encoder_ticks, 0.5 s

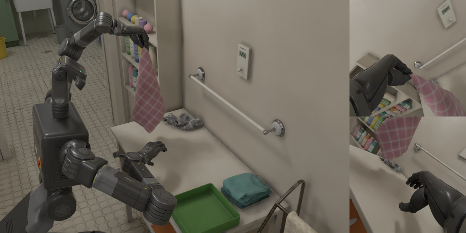R joints 74 49 -94 140 -8 -58 81, 424 -32 832, 47 32 -82, 67 47 57, 61, tips 15 9 124, 21 84 125, 4 85 125, -13 85 122, -28 86 109. L joints 150 49 -88 98 83 -85 49, 504 223 1265, 40 0 -92, -92 1 -40, 0, tips 14 -46 124, 23 -51 126, 4 -50 125, -13 -47 122, -28 -49 109. Torso joints 183. Base. Camera -72 -1310 1841, 37 78 -50, 90 -44 -2
2889,2609,976,3642,1952,1385,2965,61,15,9,124,21,84,125,4,85,125,-13,85,122,-28,86,109,3751,2604,1050,3166,2991,1081,2606,0,14,-46,124,23,-51,126,4,-50,125,-13,-47,122,-28,-49,109,183,0,0,2048

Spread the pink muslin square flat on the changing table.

2888,2609,976,3641,1951,1385,2965,61,15,9,124,21,85,125,4,85,125,-13,84,121,-28,86,109,3784,2524,1005,3147,2961,915,2781,0,19,-75,109,19,-32,117,5,-42,121,-13,-47,122,-28,-49,109,183,0,0,2048
